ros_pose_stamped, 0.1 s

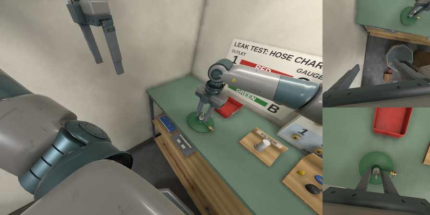R 547 130 48, 0 0 -100, -26 -97 0, 39. L 289 449 326, 0 0 -100, 0 -100 0, 128. Base. Camera 116 55 489, 55 46 -70, 64 -77 0
right_pose: {position: {x: 0.5469, y: 0.1301, z: 0.0477}, orientation: {x: -0.991, y: 0.131, z: 0.001, w: 0.000}}
right_gripper: {position: 0.0385}
left_pose: {position: {x: 0.2890, y: 0.4492, z: 0.3265}, orientation: {x: 1.000, y: 0.000, z: -0.001, w: 0.001}}
left_gripper: {position: 0.1280}
base: {forward: 0.0000, left: 0.0000, turn_left: 0.000}

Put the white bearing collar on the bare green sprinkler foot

right_pose: {position: {x: 0.5466, y: 0.1299, z: 0.0472}, orientation: {x: -0.991, y: 0.131, z: 0.001, w: 0.001}}
right_gripper: {position: 0.0483}
left_pose: {position: {x: 0.2889, y: 0.4492, z: 0.3265}, orientation: {x: 1.000, y: 0.000, z: 0.000, w: 0.001}}
